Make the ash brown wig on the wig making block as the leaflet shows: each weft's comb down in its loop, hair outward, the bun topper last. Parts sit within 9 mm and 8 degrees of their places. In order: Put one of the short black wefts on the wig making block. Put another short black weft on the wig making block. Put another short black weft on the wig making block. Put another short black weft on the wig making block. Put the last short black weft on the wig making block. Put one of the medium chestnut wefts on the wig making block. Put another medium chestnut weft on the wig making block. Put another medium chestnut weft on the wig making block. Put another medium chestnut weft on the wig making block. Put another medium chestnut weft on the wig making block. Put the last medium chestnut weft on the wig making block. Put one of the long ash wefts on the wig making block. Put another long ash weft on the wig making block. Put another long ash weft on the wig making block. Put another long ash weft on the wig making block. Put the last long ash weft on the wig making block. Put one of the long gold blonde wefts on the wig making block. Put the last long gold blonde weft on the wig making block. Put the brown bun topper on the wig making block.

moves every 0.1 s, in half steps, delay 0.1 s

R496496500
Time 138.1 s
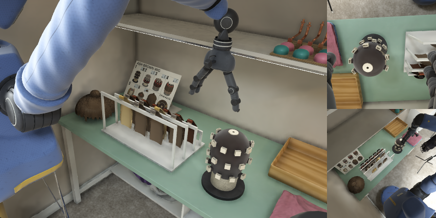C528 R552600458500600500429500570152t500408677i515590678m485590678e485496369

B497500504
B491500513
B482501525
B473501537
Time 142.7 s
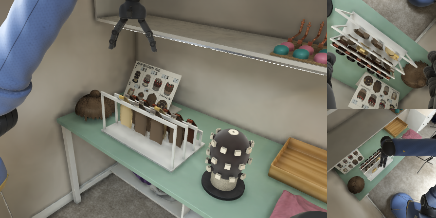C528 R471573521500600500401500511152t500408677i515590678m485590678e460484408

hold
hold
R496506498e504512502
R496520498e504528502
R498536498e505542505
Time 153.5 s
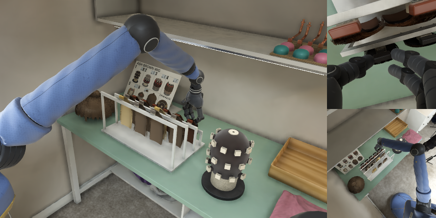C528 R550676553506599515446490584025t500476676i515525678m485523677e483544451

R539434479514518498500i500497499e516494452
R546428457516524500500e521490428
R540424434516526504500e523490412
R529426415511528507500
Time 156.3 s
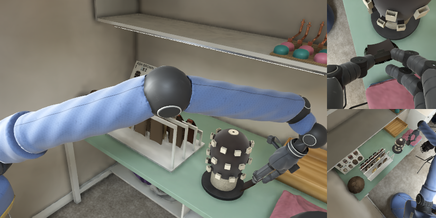C528 R603668429471590533586510549021t500478676i515524679m485518677e509572388

R523534541509518509500t500504499i500493498
R495522542508510503500
R475508537
R472502531502502500500
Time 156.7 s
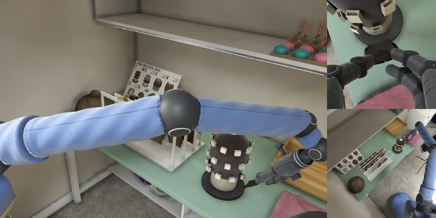C528 R606675438469585542591513540021t500478676i515524678m485519677e512581388

R479500520
R489502511t500503499i500494498m500501500
Rt500502500i500495499m500502501
hold
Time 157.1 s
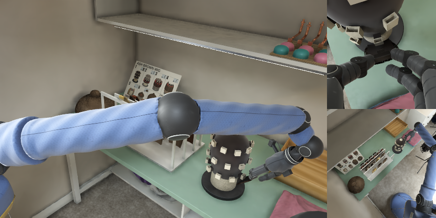C528 R603675442469585542591513540022t500477676i515524678m485519677e512581387

Rt500502499
R492496503
R482498512e501508490
R473500519502500498500
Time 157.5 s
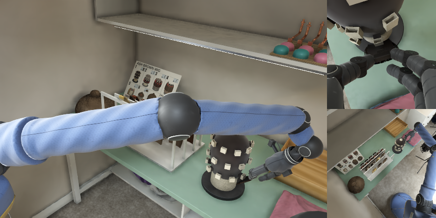C528 R603676443469585542591513540023t500477677i515524679m485520678e511580385

R471500521
R473502521
R478502517
R484502512
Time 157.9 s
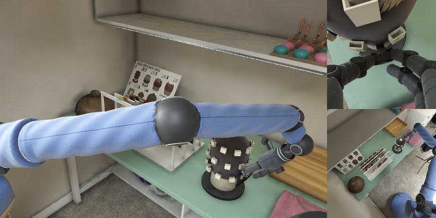C528 R598677448470585543591512540023t500477676i515524679m485520678e510581379

R489504505
R492508501
R494510501
R494508501
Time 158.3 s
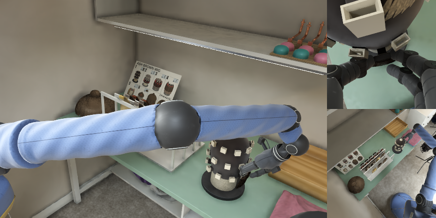C528 R596678449470585543591512540023t500477676i515524679m485520678e511583378

R494506501
R494504501
R494504499
R494504499
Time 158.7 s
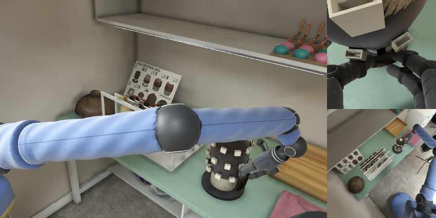C528 R596681450470585543591512540023t500477676i515524679m485520678e511584377

hold
hold
hold
hold
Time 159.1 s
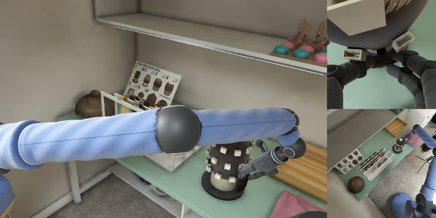C528 R596681450470585543591512540023t500477676i515524679m485520678e511584377

hold
hold
R494496499
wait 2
Ri500497499
Rt500501500i500499500
Rt500499500i500501500
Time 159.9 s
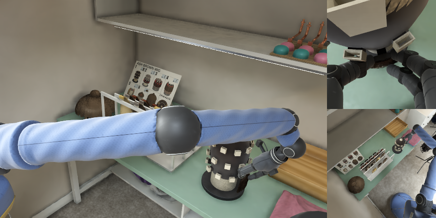C528 R596681450470585543591512540023t500477676i515524679m485520678e511584377

Rt500498500i500502500m500502500
Rt500496500i500503500m500504500
Rt500495500i500504500m500505500
Rm500505500
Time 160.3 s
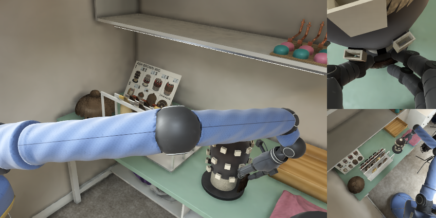C528 R596681450470585543591512540028t500474677i515526679m485523678e511584377

Ri500502499m500504500
R496496498t500499500i500500499
R499492494
R501484490
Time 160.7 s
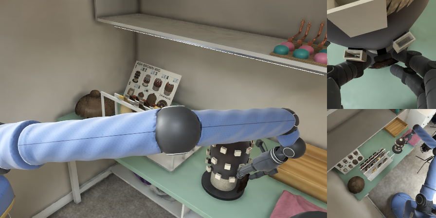C528 R596681450470585543591512540034t500471677i515528678m485527678e511584377

R506478487
R508476485
R510476481
R511474477
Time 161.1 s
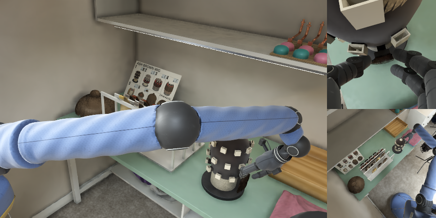C528 R598677447470585543591512540034t500471677i515528678m485527678e511581380

R511474477
R508478481
R503486488
hold
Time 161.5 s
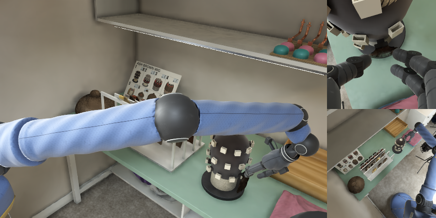C528 R601673443470585543591512540034t500471677i515528678m485527678e510579383

hold
R498478498499496494500t500496500i500503500m500504500
R500456496499492490500t500495500i500504500m500505500
R500436498498488484500i500504500
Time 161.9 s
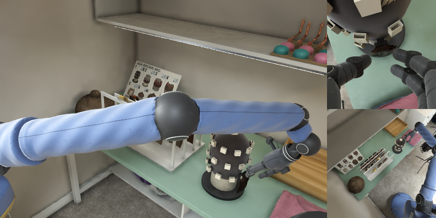C528 R602670442471586542590510542038t500469677i515529678m485529678e509575383

R500426502496484481500
R497412508497478477500
R490404519495474475500
R478404534493472475500
